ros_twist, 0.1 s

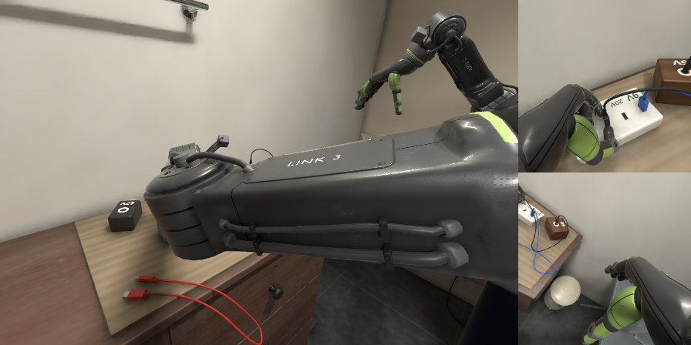R 415 -304 313, 0 0 -100, 100 0 0, 96, tips 15 -12 123, 21 106 124, 4 106 125, -13 107 122, -28 104 102. L 692 99 45, 1 -49 -87, -100 8 -5, 10, tips 21 -29 106, 18 -64 108, 6 -45 62, -10 -44 56, -22 -41 51. Base. Camera 125 432 378, 67 -64 -38, -67 -74 5

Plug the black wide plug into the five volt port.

right_twist: {linear: {x: -0.006, y: -0.002, z: 0.002}, angular: {x: 0.00, y: 0.00, z: 0.00}}
right_gripper: {position: 0.096}
right_thumb: {thumb_x: 0.000, thumb_y: 0.000, thumb_z: 0.000}
right_index: {index_x: 0.000, index_y: 0.000, index_z: 0.000}
right_middle: {middle_x: 0.000, middle_y: 0.000, middle_z: 0.000}
right_ring: {ring_x: 0.000, ring_y: 0.000, ring_z: 0.000}
right_little: {little_x: 0.000, little_y: 0.000, little_z: 0.000}
left_twist: {linear: {x: -0.001, y: 0.000, z: 0.031}, angular: {x: 0.00, y: 0.00, z: 0.00}}
left_gripper: {position: 0.010}
left_thumb: {thumb_x: -0.019, thumb_y: -0.006, thumb_z: -0.001}
left_index: {index_x: 0.000, index_y: 0.000, index_z: 0.000}
left_middle: {middle_x: 0.000, middle_y: 0.010, middle_z: 0.040}
left_ring: {ring_x: 0.001, ring_y: 0.001, ring_z: 0.032}
left_little: {little_x: -0.004, little_y: 0.009, little_z: 0.008}
cmd_vel: {linear: {x: 0.000, y: 0.000}, angular: {z: 0.00}}
